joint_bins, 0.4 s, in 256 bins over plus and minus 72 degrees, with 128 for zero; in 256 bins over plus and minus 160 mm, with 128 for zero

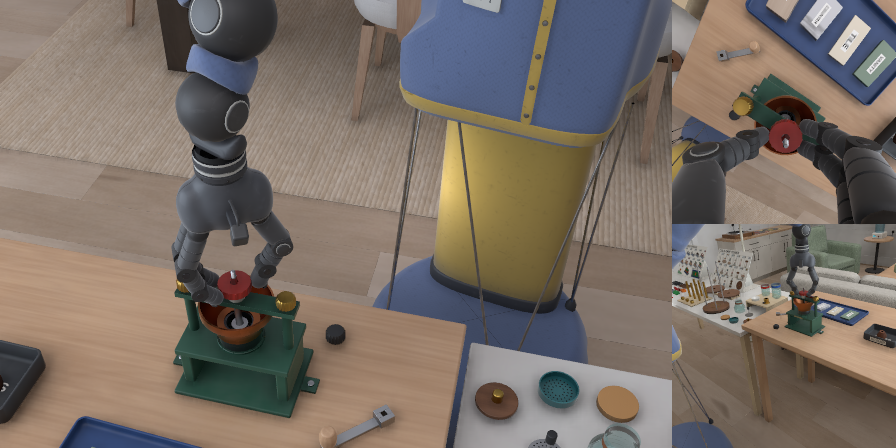R joints 134 26 -141 110 -50 27 -143, 737 -188 191, 0 0 -100, 64 -77 0, 37, tips 0 -30 177, 15 29 178, -15 29 178. Torso joints 580. Camera 1332 227 925, -68 -31 -67, -41 91 0

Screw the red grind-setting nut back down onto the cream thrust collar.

123 133 138 127 118 125 183 32 128 136 126 128 122 126 128 122 126 128
